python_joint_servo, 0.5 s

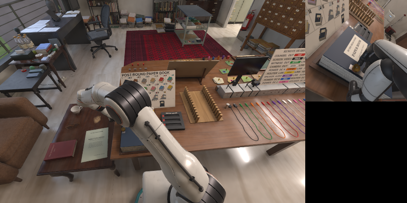R joints -46 44 82 -56 99 114, 522 323 82, 0 1 -100, 2 -100 -1, 31, tips 23 31 156, 23 104 158, 9 62 105, -14 57 94, -30 55 85. Torso joints 504. Base. Camera 21 151 802, 68 -5 -73, -8 -100 0
arm.servo_j([-0.804, 0.769, 1.428, -0.973, 1.733, 1.991])
arm.gripper.move(0.031)
arm.move_thumb(0.023, 0.031, 0.156)
arm.move_index(0.023, 0.104, 0.158)
arm.move_middle(0.009, 0.062, 0.105)
arm.move_ring(-0.014, 0.057, 0.094)
arm.move_little(-0.030, 0.055, 0.085)
torso.move(0.504)
base.move(0.000, 0.000, 0.000)

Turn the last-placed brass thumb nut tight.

arm.servo_j([-0.846, 0.872, 1.244, -1.007, 1.859, 1.934])
arm.gripper.move(0.030)
arm.move_index(0.022, 0.102, 0.158)
arm.move_ring(-0.014, 0.058, 0.094)
arm.move_little(-0.030, 0.055, 0.084)
base.move(0.000, 0.000, 0.001)
